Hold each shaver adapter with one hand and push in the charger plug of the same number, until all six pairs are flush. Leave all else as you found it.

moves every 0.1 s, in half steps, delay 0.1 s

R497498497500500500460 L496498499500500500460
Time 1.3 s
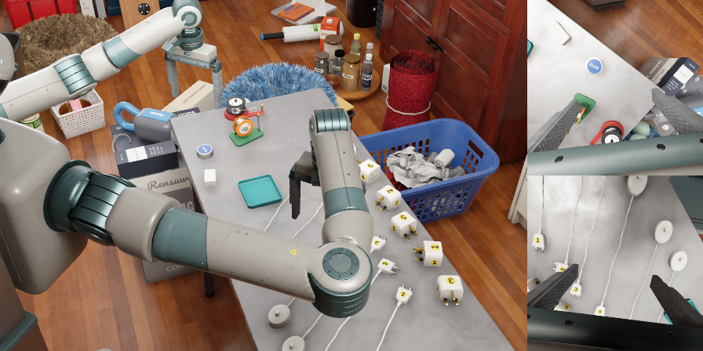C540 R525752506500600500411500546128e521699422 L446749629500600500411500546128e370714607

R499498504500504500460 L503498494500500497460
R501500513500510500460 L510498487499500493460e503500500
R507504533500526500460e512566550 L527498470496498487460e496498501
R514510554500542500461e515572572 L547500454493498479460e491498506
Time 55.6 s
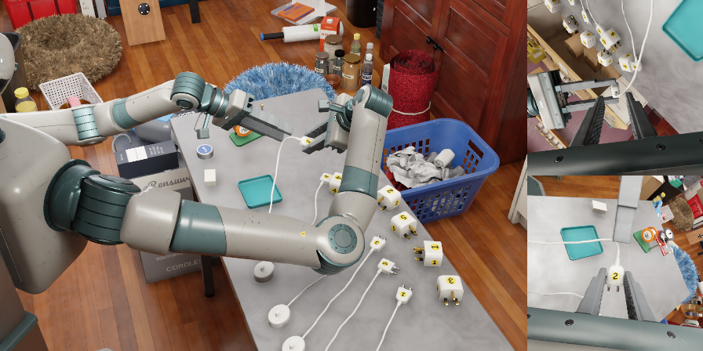C540 R519746572452574547522458588031e524726466 L507737571585552504453575547037e377741591

L541526502
L547528502
L544526502
R496496499 L537520500
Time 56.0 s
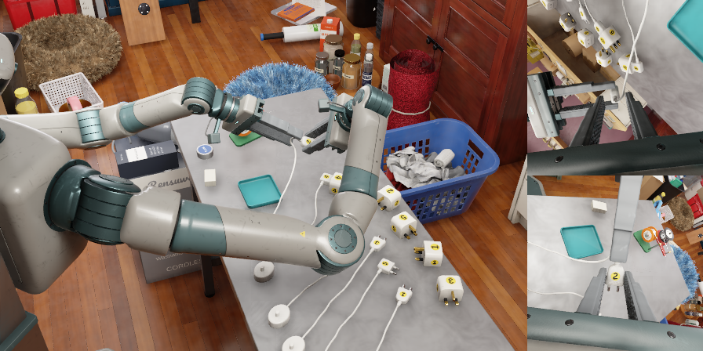C540 R519746572452574547522458588031e524726466 L514741571585552504452574547037e381741587

L528516500
L518510501
L511506500
hold
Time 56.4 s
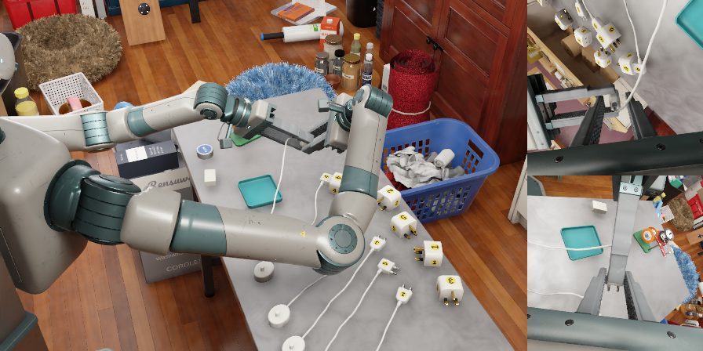C540 R519746572452574547521458588031e524726466 L520745572585552504452574547037e384741584

hold
hold
L496496499500500500463
L497498500
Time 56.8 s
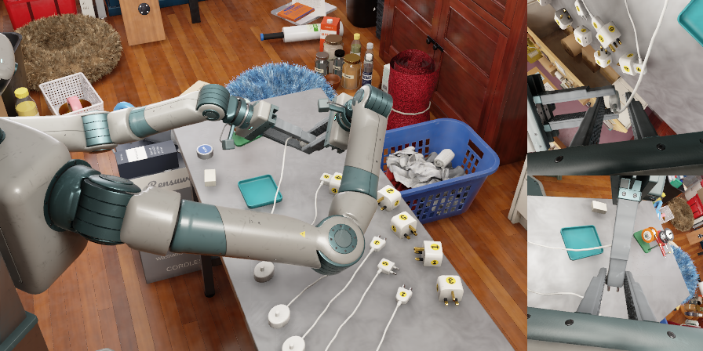C540 R519746572452574547522458588031e524726466 L521746572585552504452575547037e385741584

hold
hold
L497498500
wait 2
R497498497500500500519
hold
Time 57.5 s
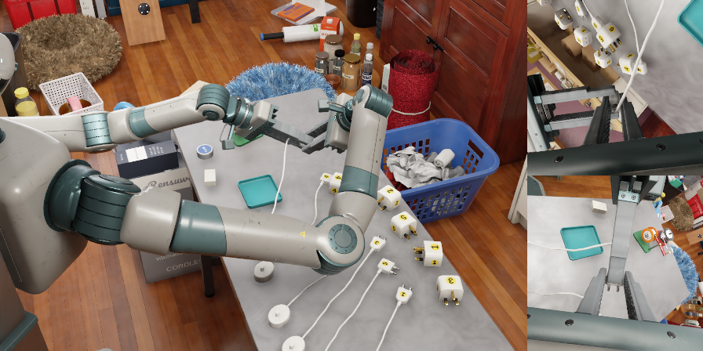C540 R519746572452574547522458588031e524726466 L521746572585552504452575547016e384741584

hold
R497496500
R500492497
R506484492
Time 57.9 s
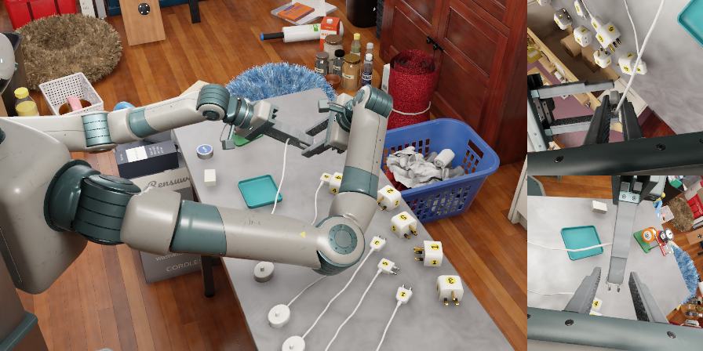C540 R519746572452574547522458588050e524726466 L521746572585552504452574547016e385741584

R521476479501498496500
R543468466500494489500
R568482458496482476500
R592512457489470460500
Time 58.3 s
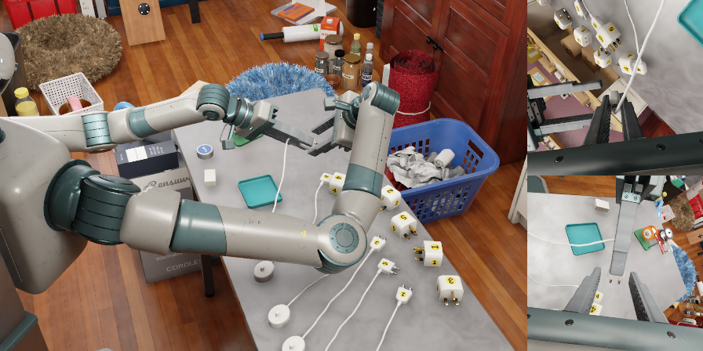C540 R524742568454576546518457589050e524723465 L521746572585552504452574547016e385741584

R606542459486460449518
R612558462482454445500
R612564462479450445500
R610564464476448445500
